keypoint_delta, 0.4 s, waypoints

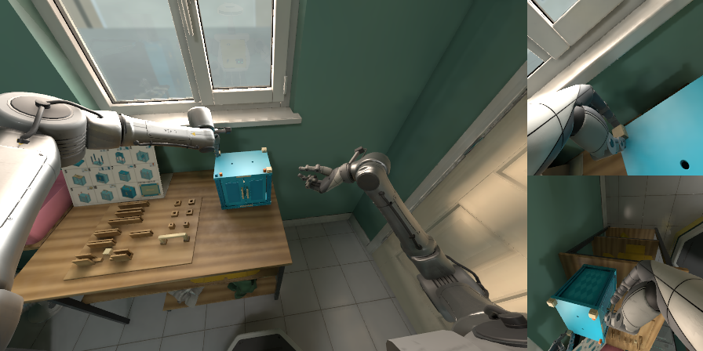R 146 441 495, -89 4 46, 3 100 -2, 7, tips 16 33 134, 17 68 136, 7 47 80, -11 43 71. L -212 465 668, -1 100 2, 15 2 -99, 9, tips 16 -32 134, 17 -67 136, 7 -49 68, -11 -47 60. Base. Head -7 42. Camera 696, 0 68 74, 100 0 0

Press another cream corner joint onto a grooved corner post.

R500500499500495501500504501t500500500i500501500m500500500r500500500 L500497500501499495499499504t500502500i500499499m500501501r500501500 B500500500
